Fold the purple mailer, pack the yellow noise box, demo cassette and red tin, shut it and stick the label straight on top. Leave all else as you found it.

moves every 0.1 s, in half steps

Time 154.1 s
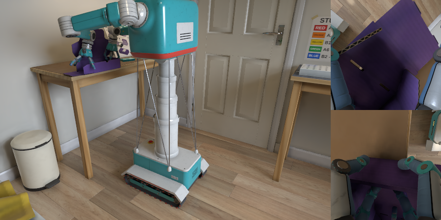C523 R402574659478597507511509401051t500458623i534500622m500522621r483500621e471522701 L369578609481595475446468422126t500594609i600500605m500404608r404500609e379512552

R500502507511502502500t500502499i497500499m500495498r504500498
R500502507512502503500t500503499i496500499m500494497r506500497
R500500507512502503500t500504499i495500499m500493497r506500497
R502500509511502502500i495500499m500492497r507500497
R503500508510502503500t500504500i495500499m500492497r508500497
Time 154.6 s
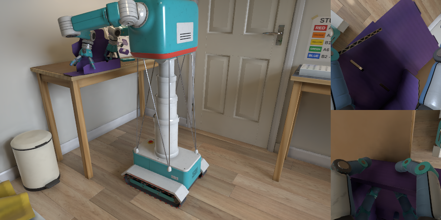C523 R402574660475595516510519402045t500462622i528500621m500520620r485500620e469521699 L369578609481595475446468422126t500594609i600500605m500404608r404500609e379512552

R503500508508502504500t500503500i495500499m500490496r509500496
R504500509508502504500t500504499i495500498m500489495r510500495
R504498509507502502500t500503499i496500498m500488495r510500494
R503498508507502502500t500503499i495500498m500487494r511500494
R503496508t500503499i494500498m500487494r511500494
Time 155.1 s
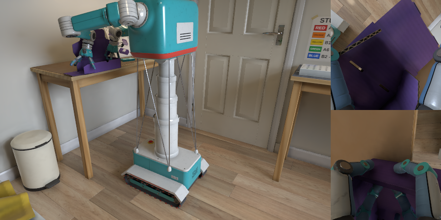C523 R402574660472593522508525404036t500467621i526500620m500516619r488500618e469521699 L370578610481595475446468422126t500594609i600500605m500403607r404500609e379512553

R503496508504502502500t500503499i492500497m500488493r511500494
Rt500503500i490500497m500488494r511500494 L498514491
Rt500503499i489500496m500488493r511500493
R502498506t500503499i487500495m500488493r511500493 Lm500506505
R502498506t500504499i485500494m500488493r511500493 L497514490494500502500
Rt500504499i484500493m500488493r512500492
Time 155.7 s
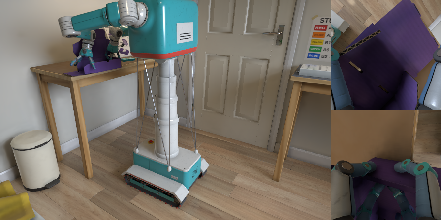C523 R402573661471593523507526404028t500470620i527500621m500512617r492500617e469520699 L370579610482595474446468422126t500594609i599500605m500402606r404500609e379512553

Rt500505499i483500493m500487493r513500492
Rt500506498i482500492m500487492r513500491
Ri480500491m500486491r514500490
Rt500507497i479500490m500486491r515500490
Rt500508497i478500489m500485490r515500489
Rt500509497i477500489m500484490r516500489
Rt500510496i476500488m500483489r517500488
Rt500511496i475500487m500483488r517500487
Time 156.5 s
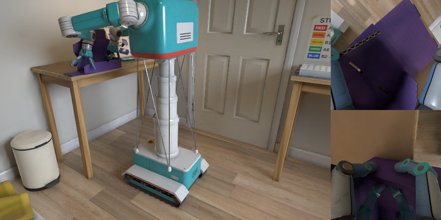C523 R402573661471593523507526404025t500471621i527500621m500510616r493500616e469520699 L370579610482595474446469422126t500593609i599500606m500402606r404500609e379512553

R502500506502500499500t500512495i473500486m500482487r518500486
Ri472500485r519500485
Rt500513495m500481486
Rt500514494i471500483m500480485r520500483
Rt500515494i470500483m500479484r521500483
Rt500516493i469500482m500478483r522500482
Ri468500480m500478482r523500480
Rt500517492i467500480m500477481
Rt500518492i466500479m500476481r524500479
Rt500519491i465500478m500475479r525500478
Ri464500477r525500477
Rt500520490i464500476m500474477r526500476
hold
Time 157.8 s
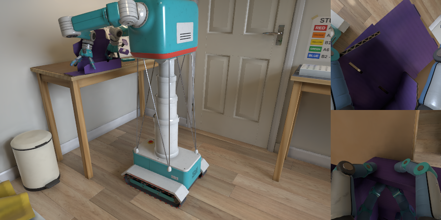C523 R402573661470593523507526404024t500472620i527500621m500510616r493500616e469520700 L370579610482595474446469422126t500593609i599500606m500401606r404500609e379512553

hold
hold
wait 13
R505500506
R506500508502502499500
R507500510
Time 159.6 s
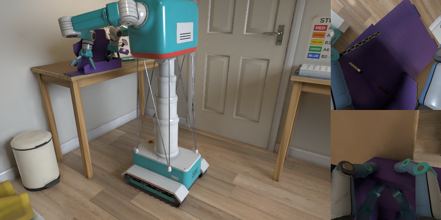C523 R403573661470593523507526404024t500472620i527500621m500510616r493500616e469520700 L370579610482595474445469422126t500593609i599500606m500401606r404500609e379512553

R507498512e504494509
R507498512e503492508
R507496512502502499500 Lm500507506
R506496511
R506496511503502500500
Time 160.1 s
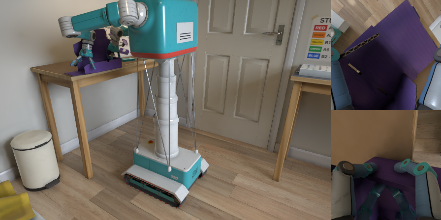C523 R403573661470593523507526404024t500472620i527500621m500510616r493500616e470519701 L370579610482595474445469422126t500593609i599500606m500400605r404500609e379512553

hold
R504496512504502499500
Rr526500475
R503496508
hold
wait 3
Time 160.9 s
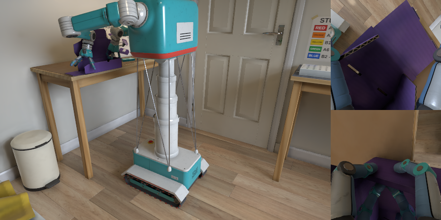C523 R404573662469592524506527404022t500473620i526500621m500509616r493500616e470519701 L370579610482595475445469422126t500593609i599500606m500400605r405500609e379512553

hold
hold
hold
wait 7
Ri465500476
hold
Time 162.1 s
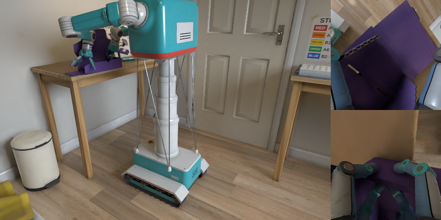C523 R404573662469592524506527404022t500473620i526500621m500509615r493500616e470519701 L370579610482595475445469422126t500593609i599500606m500400605r405500609e379512553

hold
R503496508
hold
hold
Rr526500476
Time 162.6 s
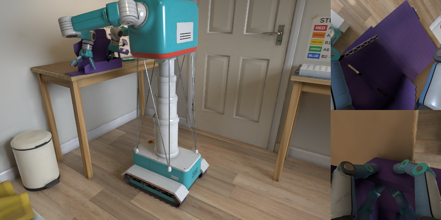C523 R404573662470592524506527404020t500474620i525500620m500508615r494500615e470519701 L370579610482595475445469422126t500593609i598500606m500400605r405500609e379512553

Rm500476479
R501496504i468500477
Rt500522487i462500471m500468473r535500470 Lr499500499
Li498500502
Ri462500470m500468472r535500469
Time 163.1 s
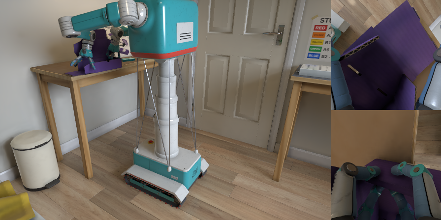C523 R404573663470592525506528404013t500480618i520500620m500505617r495500618e470519701 L370579610482595475445469422126t500593609i598500607m500400605r405500609e379512553

Ri462500468m500467467r536500463
Rm500467466
hold
hold
hold
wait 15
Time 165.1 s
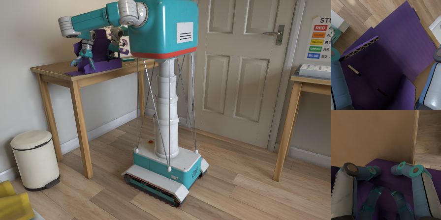C523 R404573663470592524506528404012t500480619i520500621m500505618r495500619e470519701 L370579610482595475445469422126t500593609i598500607m500400605r405500609e379512553

hold
hold
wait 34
R501498502499502498500i463500468m500468467r535500463
R501498502496502498500t500512493i474500482m500481483r522500481
R500498500495502496500t500494502i499500498m500510502r492500500
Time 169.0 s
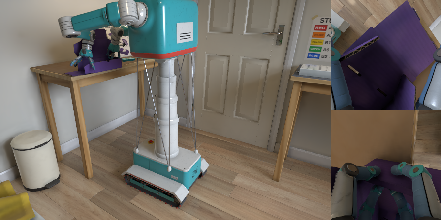C523 R404573663470593523506526404013t500479619i520500621m500506618r495500618e470519702 L370579610482595475445469422126t500593609i598500607m500400605r405500609e379512553

R500498500495500496500t500483504i517500502m500531505r468500504
R500498497493500498500t500481504i521500503m500532506r466500505
R499498496492500496500i520500503m500525504r471500504
R500498497492500496500t500495501i509500501r487500501
R500498497492500496500i502500500m500505500
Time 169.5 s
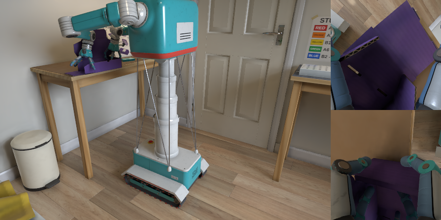C523 R404573662474595517507519402063t500461623i540500623m500537623r461500623e471520702 L370579610482595475445469422126t500593609i598500607m500400605r405500609e379512553

R500500497492500496500
R500500497492500496500
R502500496492500493500
R502502496494500492500
R502506493494500489500
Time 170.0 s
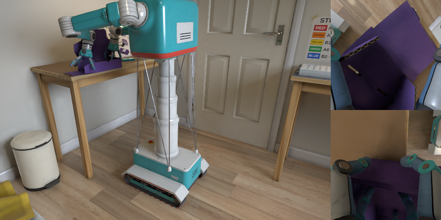C523 R405574661479597511508512401064t500461623i539500623m500539623r461500623e471520702 L370579610482595475445469422126t500593609i598500607m500400605r405500609e379512553

R507510492495500484500
R508510491496502481500
R507510490496502481500
R507512490496502478500
R507512490497500480500
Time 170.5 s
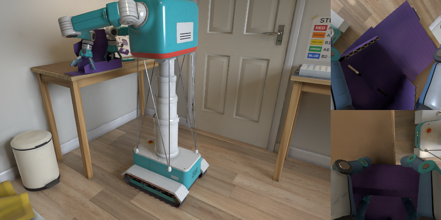C523 R407577659498600507509507401064t500461623i539500623m500539623r461500623e468521697 L370579610482595475446469422126t500593609i598500607m500400605r405500609e379512553

R506510491498500484500
R505506494497500490500
R503502498498502494500
hold
hold
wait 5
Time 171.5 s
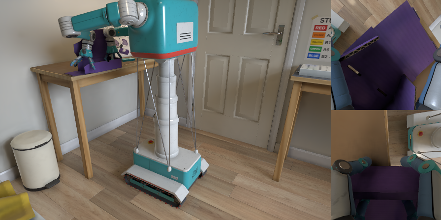C523 R408579658504600505509505401064t500461623i539500623m500539623r461500623e466521694 L370579610482595475445469422126t500593609i598500607m500400605r405500609e379512553

hold
hold
hold
hold
hold
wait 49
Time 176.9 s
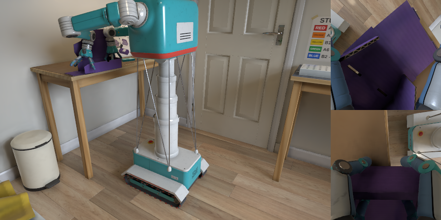C523 R408579658504600505509505401064t500461623i539500623m500539623r461500623e466521694 L370579610482595475445469422126t500593609i598500607m500400605r405500609e379512553

Rt500505500i495500500m500495500r505500500
hold
Rt500505500i495500500m500495500r505500500
Rt500506500i494500500m500495500r505500500
Rt500506500i494500500m500495500r505500500
Rt500506500i494500500m500495500r505500500
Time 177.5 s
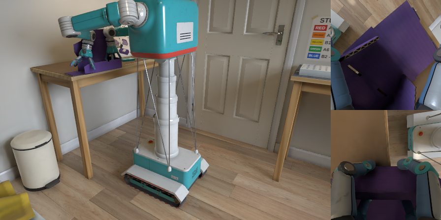C523 R408579658504600505509505401049t500469623i532500623m500532623r468500623e466521694 L370579610482595475445469422126t500593609i598500607m500400605r405500609e379512553

Rt500506500i494500500m500495500r505500500
Rt500506500i494500500m500495500r505500500
Rt500506500i494500500m500495500r505500500
Rt500500499i494500500m500495500r505500500
Ri499500499m500495500r505500500
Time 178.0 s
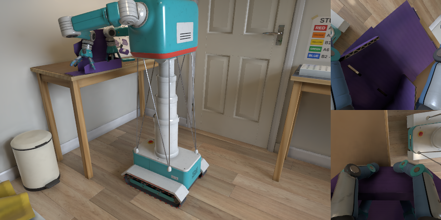C523 R408579658504600505509505401036t500475624i525500624m500525623r475500623e466521694 L370579610482595475445469422126t500593609i598500607m500400605r405500609e379512553

Ri500500499m500495500r505500500
Rm500495500r505500500
Rm500494500r505500500
Rm500494500r505500500
Rm500494500r505500500
